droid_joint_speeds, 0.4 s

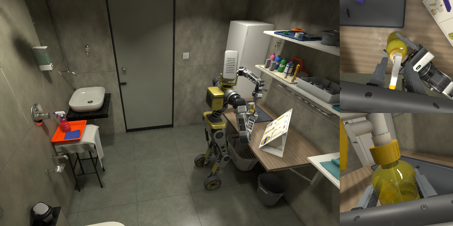R joints 1 37 -42 122 -138 11 -15, 377 -5 941, 59 80 -10, 81 -59 0, 61. L joints 109 12 -97 100 -73 85 75, 368 -19 1062, 0 0 -100, -20 -98 0, 34. Torso joints 447. Base. Camera -812 -1464 2003, 17 82 -54, 98 -21 0

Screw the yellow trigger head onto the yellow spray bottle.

[0.00, 0.00, 0.00, 0.00, 0.00, 0.00, 0.00, 0.54, -0.04, 0.00, 0.00, 0.01, -0.04, 0.00, -0.13, 0.69, 0.000, 0.000, 0.000, 0.000]
